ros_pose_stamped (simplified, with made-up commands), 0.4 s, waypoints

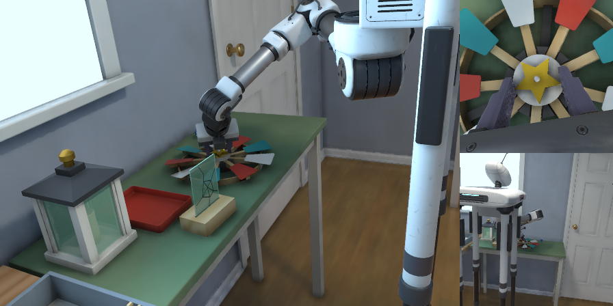R 695 -142 55, 35 -49 -80, -82 -58 0, 51. Base. Camera 62 858 565, 47 -79 -40, -88 -47 -11
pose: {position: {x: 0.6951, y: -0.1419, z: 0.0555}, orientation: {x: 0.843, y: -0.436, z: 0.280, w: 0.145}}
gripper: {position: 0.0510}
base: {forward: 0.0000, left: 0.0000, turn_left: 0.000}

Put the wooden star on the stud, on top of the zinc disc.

pose: {position: {x: 0.6950, y: -0.1418, z: 0.0549}, orientation: {x: 0.843, y: -0.436, z: 0.280, w: 0.145}}
gripper: {position: 0.0630}
base: {forward: 0.0000, left: 0.0001, turn_left: 0.000}
